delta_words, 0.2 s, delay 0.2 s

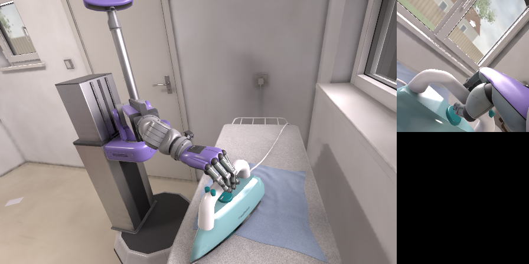R 37 338 379, 46 84 -30, 70 -54 -46, 22, tips 15 26 122, 21 65 123, 4 62 123, -12 61 120, -28 72 108. Camera 1337, -5 44 89, 99 12 0

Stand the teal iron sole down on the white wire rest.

R down 1 away 1 close 13t500510500i500500500m500492500r500495499l501491500
